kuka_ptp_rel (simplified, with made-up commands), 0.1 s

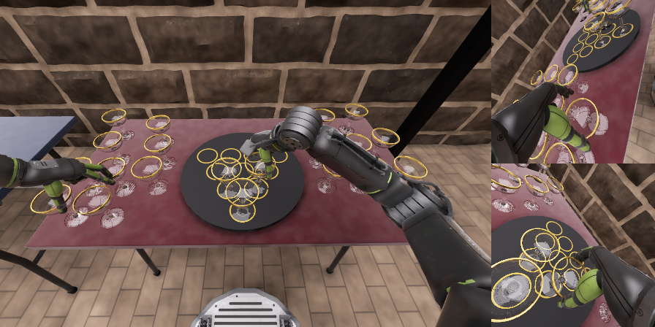R joints 58 27 -54 114 44 -91 40, 475 -43 128, 0 0 -100, 90 44 -1, 81, tips 15 -1 125, 23 96 126, 6 96 126, -10 43 56, -22 41 51. L joints 34 103 -47 111 119 -43 -41, 376 418 118, 1 1 -100, -77 64 0, 96, tips 15 12 123, 24 -106 124, 6 -106 126, -10 -40 66, -22 -39 60. Torso joints 297. Base. Head 0 48. Camera 100 2 546, 67 0 -74, 0 -100 0

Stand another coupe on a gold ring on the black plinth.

R: PTP_REL {A1 -0.47, A2 -0.10, A3 -0.38, A4 -0.11, A5 -0.60, A6 0.45, A7 0.09}
R: GRIP(66.5)
L: PTP_REL {A1 -0.35, A2 -0.51, A3 -0.67, A4 -0.36, A5 -0.24, A6 0.78, A7 -0.52}
